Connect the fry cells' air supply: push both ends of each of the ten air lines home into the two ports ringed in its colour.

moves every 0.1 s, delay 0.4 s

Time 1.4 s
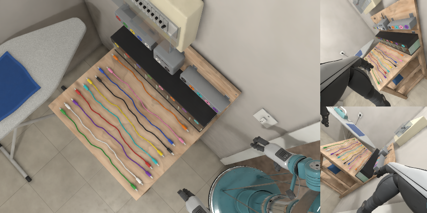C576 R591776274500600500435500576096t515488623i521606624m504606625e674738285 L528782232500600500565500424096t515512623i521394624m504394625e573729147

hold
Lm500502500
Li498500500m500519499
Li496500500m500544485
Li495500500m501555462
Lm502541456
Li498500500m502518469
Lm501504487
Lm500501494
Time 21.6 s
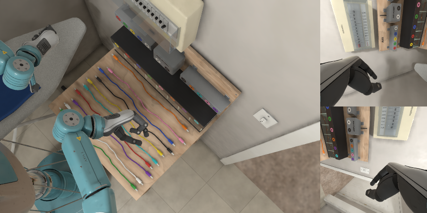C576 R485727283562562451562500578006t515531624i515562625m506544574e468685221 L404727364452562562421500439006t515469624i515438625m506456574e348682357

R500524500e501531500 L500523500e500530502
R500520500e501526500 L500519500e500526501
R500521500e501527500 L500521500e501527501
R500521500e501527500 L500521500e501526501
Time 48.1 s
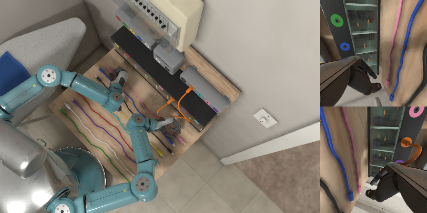C576 R517858306558561446570496571007t515531624i516563625m506544574e484804246 L442857380446562557430503429007t515469624i515438625m506456574e385805357

R504513498 L497514505501500500500
R505518497 L496518507
R505519496t500505500i500497500e500507500 L496519507t500495500i500504500
R503516497e500505500 L497517504
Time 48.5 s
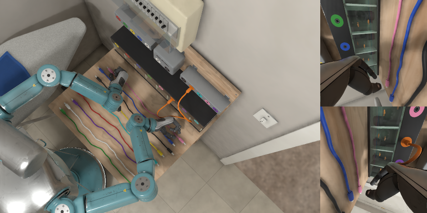C576 R517858305557561446571496571007t515531624i516563625m506544574e484804246 L442858380446562557429504429007t515469624i515438625m506456574e385805358

R501511499t500505500i500496500e500504500 L498512502t500495500i500504500
R501507499t500505500i500496500 L499507501t500495500i500504500
R501503500t500504500i500496500 Lt501495500i501504500
Rt501505500i501496500 Lt502495500i501505500
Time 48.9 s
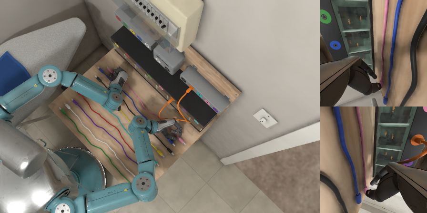C576 R519865304557561446571496570006t515532624i516562625m506544574e484807246 L440865382446561558429504429006t515468624i515438625m506456574e384809358

Rt501505500i501495500 Lt501499500
R500502500t501506500i500500499 L499503500t502491497i502509497m500500499
R500502500500500500500t501509497i501491497m500500499 Lt502490497i502510497m500500498
Rt502509497m500500498 Lm500500497
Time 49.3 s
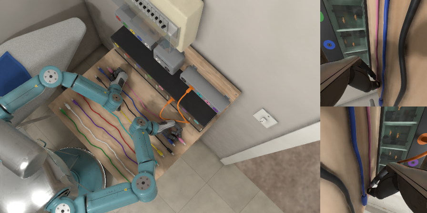C576 R519868304557561446571496570000t514537624i516558625m506544574e484809246 L440868383446561558429505430000t514462625i516442626m506456574e384811358

Rm500500497 Lm500500497
R500502500 Li501509497
R500501500m500500498 L500502500
R499498500 L500499500
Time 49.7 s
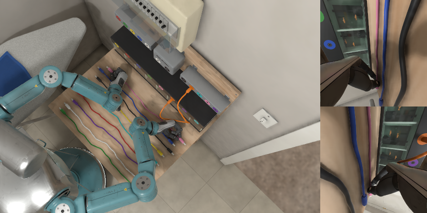C576 R519868304558561446571496570000t514540625i516558626m506544574e484809246 L440868383447561558429505430000t514461625i516443626m506456573e384811358

R496492499 L498493497
R491483495 L494484491
R483478487500499500500m500500499 L486478482m500500499
R473480477500498500500m500500498e504486478 L476480472500502500500m500500498e491482509
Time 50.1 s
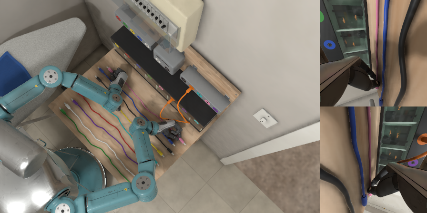C576 R519867304558561446571496571000t514539625i516556626m506544571e484809246 L440868383447561558429505430000t514461625i516444626m506456571e384811358

R465485469500496500500e504488474 L469484466500504501500m500500498e490483510
R462488465500495500500e504492472 L465488463500505500500e493479505
R465492466500496500500e502496476 L466492465500504500500e497474499
R472494472499497500500 L472494472500503501500e500476495
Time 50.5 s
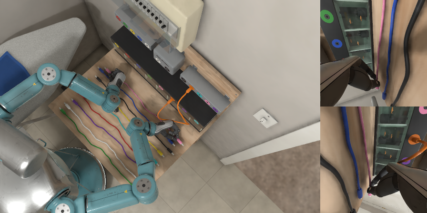C576 R515862301558561446570496571000t514539625i516556626m506544570e485806243 L437862379447562558429505430000t514461625i516444626m506456570e382807360

R481496482499498500500 L481496482500502501500e501483495
R491499492m500500501 L491499492m500500501e501492497
hold
hold
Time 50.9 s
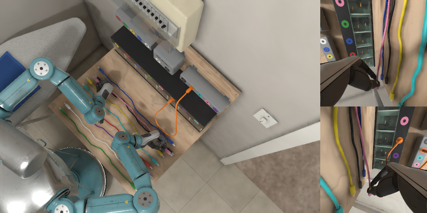C576 R501856288562562451565495576000t514539625i516556626m506544569e486802232 L424857364451562562424505435000t514461625i516444626m507456568e379798363

Rm500500499 Lm500500499
hold
Rm500500498
Lm500500499
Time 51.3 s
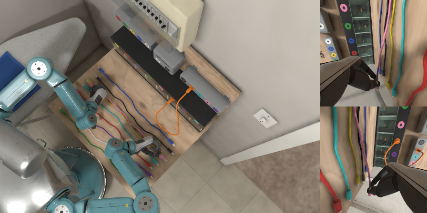C576 R496855283563561452563496577000t514539625i516556626m506544569e487802229 L419856360452561563423505437000t514461625i516444626m507456569e379793362

R500497500500498500500 L501497499500502501500
R500491500500495500500 L502492497500505501500e499488497
R500482500500491500500 L504483494500509500500e496475495
R500472500500486500500 L506473492500514501500e492469495
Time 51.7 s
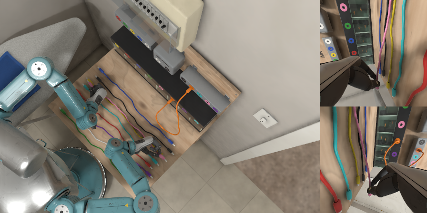C576 R496855283563561452564496577000t514539625i516556626m507544568e487802229 L419856360452561563423505436000t514461625i516444626m507456568e379793362

R501466499500483500500 L508469490500517501500e489471499
R503464500499481500500 L511470488500519501500e487476500
R505465502499481500500 L515475485500519502500e491480497
R506466503500481500500 L520479482500519502500
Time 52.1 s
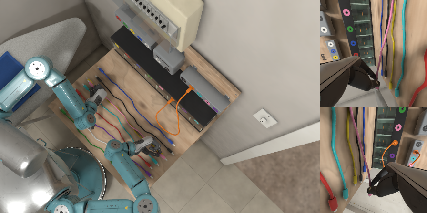C576 R496852283566561456558496581000t514539625i516556626m507544568e486800225 L420852358456561566419504442000t514461625i516444626m507456568e379788360

R507467503500481500500m500500501 L523483479500519501500
R508467504499481500500 L524484478500519501500e500497498
R508467505499481500500 L524486478501519501500
R508467505499481500500m500500501 L524487479500519501500
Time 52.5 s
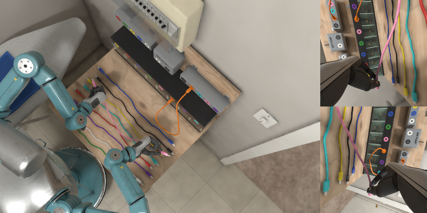C576 R497837284575561474535497594000t514539625i516556626m507544568e484794209 L425840354474560575406502466000t514461625i516444626m507456568e374777359

R508468504499480500500 L525490478500519501500
R508470503500480500500 L526495476500519501500
R508472503500481500500 L527502473500520501500
R508474503499481500500 L528508470500520501500e510507494
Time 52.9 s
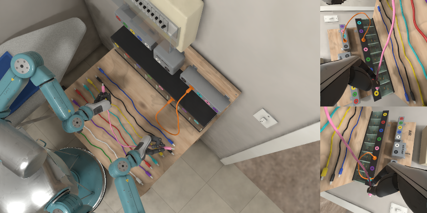C576 R501821287579561498504498600000t514539625i516556626m507544569e478795193 L438832344497559581400500497000t514461625i516444626m507456568e374774358

R509475504499480499500 L529511471500520501500e511508493
R510477505500480499500 L530513472500520501500e512511493
R515482510500481500500 L530511483500519501500
R522490518500483500500 L531508498500517501500m500500501
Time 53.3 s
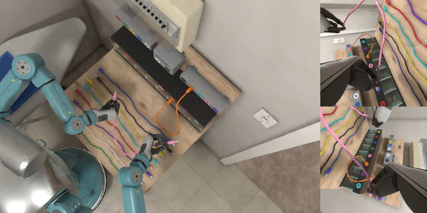C576 R504810289577561518479498598000t514539625i516556626m507544569e476796188 L448831334516559579402498521000t514461625i516444626m507456568e376775357

R530501528499484500500e511488527 L532506516500516501500
R537508535499485499500 L533505529500516501500
R539509536499486499500 L532504535500514501500m500500501
R537509534500488499500 L530502534499512501500e498504505
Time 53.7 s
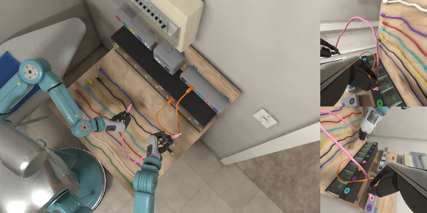C576 R509799293568561541450499586000t514539625i516556626m507544569e477794191 L464836323539559570414496551000t514461625i516444626m507456568e380781355

R531507528500492499500 L526501528499508500500
R524504521500496499500 L522499522500505500500
R517500515 L515500516
R511499510 L510499510
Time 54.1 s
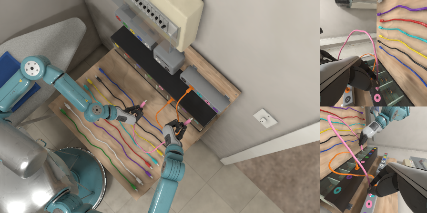C576 R522802307559562552434500575000t514539625i516556626m507544569e482791204 L476838333550560562425494566000t514461625i516444626m507456569e378784359

R505500505 L505500505500500499500m500500499
Rm500500499
hold
Lm500500499
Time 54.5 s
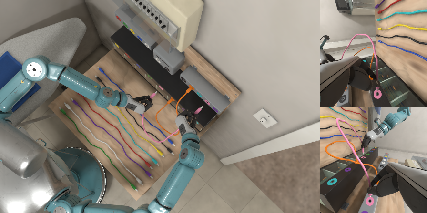C576 R532804317555561557428500569000t514539625i516556626m507544569e485791220 L486838342555561557431494572000t514461625i516444626m507456569e380785358

Rm500500499
R503500502 L503500502
R508500506 L507500506
R508500507 L507500506
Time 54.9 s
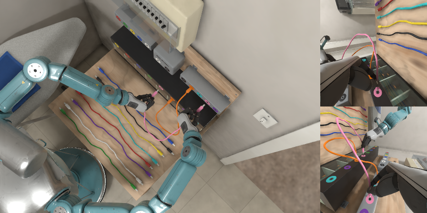C576 R534804318555561557428501570000t514539625i516556626m507544568e485791222 L487838344555560557431495572000t514461625i516444626m507456568e380786358

R505500504 L504500504
R503500502 L502500502
R502500502 L503500503
R503500503 L503500505
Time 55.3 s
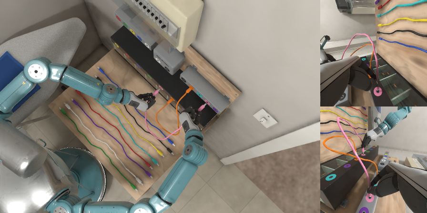C576 R536804320555561557428500569000t514539625i516556626m507544568e485791226 L489838346555560557431495572000t514461625i516444626m507456568e381786357

R504500504 L502500506
R504500503 L502500506
hold
hold
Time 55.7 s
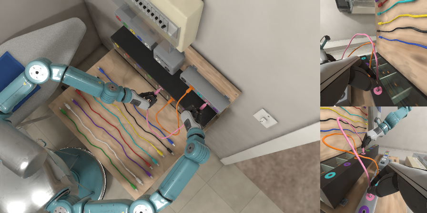C576 R537804321555561557428501569000t514539625i516556626m507544568e485791228 L490838347555560557431495572000t514461625i516444626m507456568e382786356

hold
Rm500500501 Lm500500501
hold
R502501502501500500500
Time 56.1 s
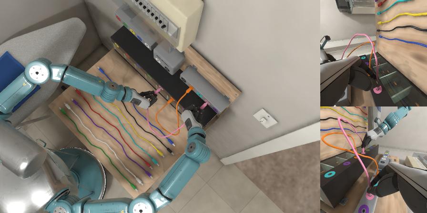C576 R538803321555561557428501569000t514539625i516556626m507544568e485791229 L490838347556560557431495573000t514461625i516444626m507456568e382786356

R503501502503500497500m500499501e500501494 L502501504503500497500m500500501
R503502502506500494500 L502502505506500494500
R503503503510500491500 L502504506509501491500
R503505504512500490500 L504504507510501489500
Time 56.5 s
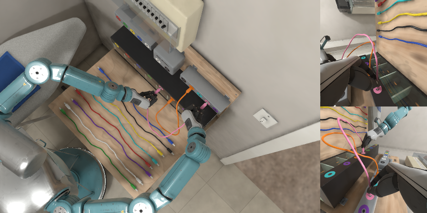C576 R537803321555561557428500569000t514539625i516556626m507544569e485791229 L490838347556560557431495573000t514461625i516444626m507456569e382786356

R505504505509500491500 L505503508508500491500
R507503506506501494500 L506501511505500494500
R509503508 L507501515
R510504510501500499500 L509501517501499498500
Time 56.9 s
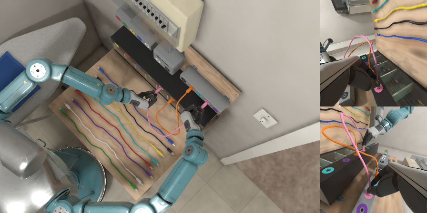C576 R538804322560550563428500569000t515539625i516556626m507543569e485794224 L491838348562550561432494573000t514461625i516444626m507456569e381790359

R511504511 L510501518
R510504510 L509502518
hold
hold
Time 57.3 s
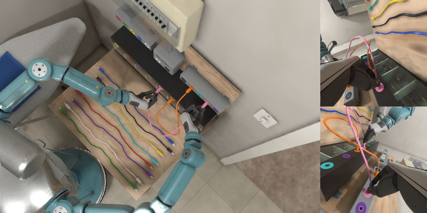C576 R539804323564541566428500570000t515539625i516556625m507543569e486798221 L492838348566542563433495574000t515460625i516443626m507456569e380797362

R509504507499501501500 L507502514500498501500
R507503506497501502500 L506502511498498503500
R505501504496501504500 L504501507496498505500e503483492
R503499502494500506500e498488508 L502500503495498506500e503479489
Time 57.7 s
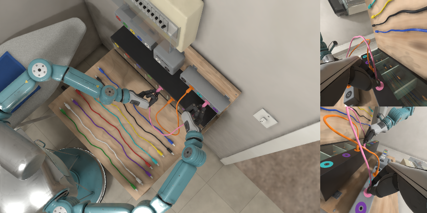C576 R539804323563541566428500569000t515539625i516556625m507543569e486798223 L492838349566541563433495574000t516460625i516443626m507456569e380797362

R501498500492500507500 L501500501493498508500
R500498499492500508500 L499499499492498509500e505481487
R500498499493500507500 L499499498493499508500
R499498500494500506500 L499499498495500506500
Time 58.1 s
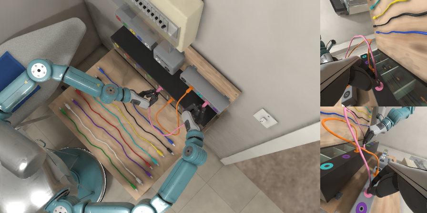C576 R539804323561547564428500569000t515539625i516556625m507543569e486796224 L492838349563547561432495573000t516460625i516443626m507456569e381793360

L499499498497500503500
Rm500500499
hold
hold
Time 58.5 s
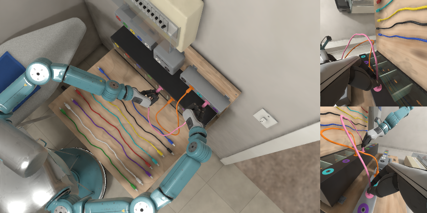C576 R539803323555561558428500569000t514539625i516556626m507543569e485791231 L492838349556560557432495573000t516460625i516443626m507456569e382785354

R500499500t501508497i501493498 L500500498t500493498i502508498m500500501e500506503
Rt501502499i500499499m500500502 L500500499t500499499i501503499m500500502e501508504
R500500500t501495499i500505500m500501503 L500500499t499506499i499497499e499505503
R500499499t501493500i499507500m499501504 Lt499508499i499494499m500500504e501506503
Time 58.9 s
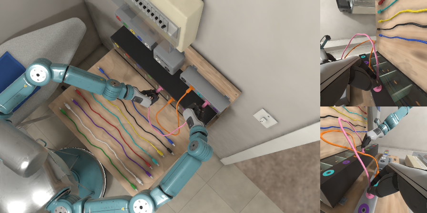C576 R539803323555561557428500569000t514539625i516556626m507543569e485790232 L492838349555561556432495573000t516460625i516443626m507456569e383784354

R498497497t501492500i499507500 L497498497t500508500i499494499m500500502
R496496494t500495500i499503500m500500502 L493494494t500505500m500500502
R495493490t500498500 L486486489t500502500i500499500
R495490485m500499501 L479481484
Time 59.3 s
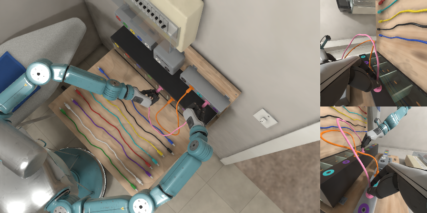C576 R539803323555561557428500569000t515537624i516558625m507544571e484790232 L492838349555562556432495573000t515463624i516443625m507456571e383786355

R497489483 L474476481
R499489482t500501500 L472474480
R499490481 L471473479e481475503
R498490480500501500500 L471474479e482473499
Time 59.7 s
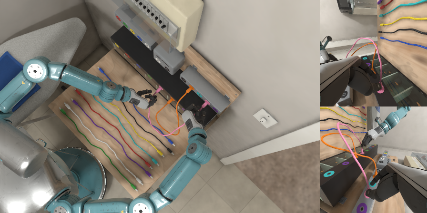C576 R537800319555561557428500569007t515531625i515562625m506544574e485790227 L487833344555562556432495573007t515469624i515438625m507456574e379783358

R492492477500503500500 L473477480500498500500
R484494474500505500500 L476482483500496500500
R474496469500509500500e490502451 L480488486500494500500
R465499465500511501500e485505445 L484492488500492500500
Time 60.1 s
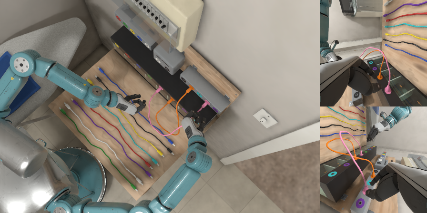C576 R537796312555561557428500569006t515531625i515562625m506544574e484789222 L476823336556561556432495573007t515469624i516438625m507456574e372775360

R460500463500512501500 L485494488500491500500
R459500464500513500500 L486495489500491500500
R460503466499514501500 L485498491500490500500
R463506471499514501500 L484501494500489500500
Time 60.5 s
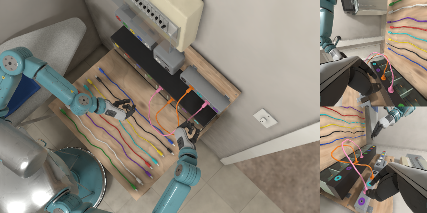C576 R527794297562561550438500578006t515531625i515562625m506544574e480790201 L465816329551561561426495567007t515469624i516438625m507456574e367766358

R470515481500515501500 L482507502500487500500
R478524493500516501500 L480514511500484499500e500495494
R484532503500517501500 L478521518500482499500e502498496
R487536507500518500500 L477524522500481499500e504502498
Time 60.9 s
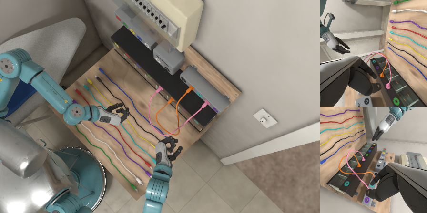C576 R513795284570561538452500588006t515531625i515562625m506544574e475795187 L459814326543561566418496557007t515469624i516438625m507456574e367763355

R488536509500518500500 L477525523500480499500e505504500
R489536509501518500500 L477526523500480499500e506505500
R489536509501519500500 L477525524500481499500e507507500
R489536509501519500500 L476525524500481499500e508510501
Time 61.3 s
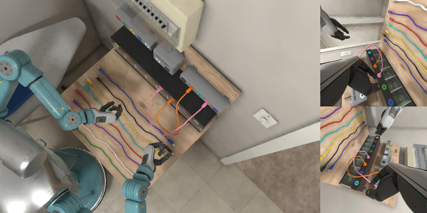C576 R503807281577561518478500598006t515531625i515562625m506544574e472800182 L449822332525561576406497533007t515469624i516438625m507456574e368762352

R489536509501519500500e516486537 L476525523500480499500e509510501
R490536509501518500500 L476526523500480499500e509512502
R490535509501518500500 L476525524500481499500e507513504
R489536509501519500500 L476525524500481499500
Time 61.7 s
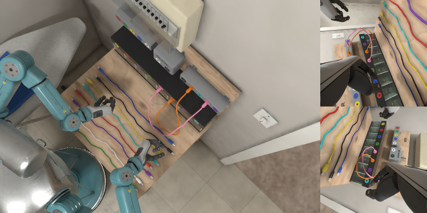C576 R499821283579561499502499600006t515531625i515562625m506544574e476798188 L439831341506560579400499509007t515469624i516438625m507456574e370764353

R489536509501519500500 L477525525500480499500
R490536509501518500500 L478525525500480499500
R493534510501518500500e503512553 L481523525500481499500
R498530513500517500500e500513547 L488520526500482499500
